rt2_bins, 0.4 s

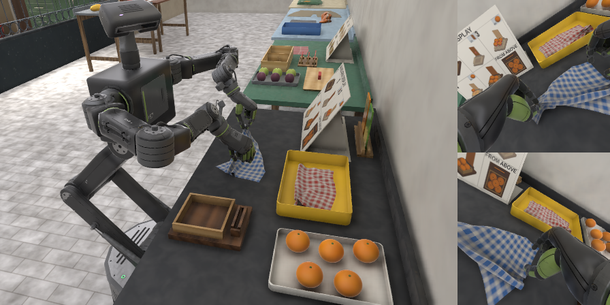R 434 -13 69, -2 21 -98, 100 9 0, 23, tips 14 20 124, 15 72 125, 6 43 74, -10 40 66, -21 39 60. L 387 174 102, 1 -17 -99, -99 -11 0, 0, tips 16 -37 123, 17 -50 123, 7 -45 63, -10 -43 56, -22 -42 51. Base. Camera 753 -1001 711, -30 81 -51, 94 34 -2

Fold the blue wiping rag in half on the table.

0 142 137 108 127 129 128 209 129 129 128 129 126 128 128 128 128 128 129 128 128 128 128 130 128 122 127 127 128 255 128 128 128 128 128 128 128 128 128 128 128 128 128 128 128 128 128 128
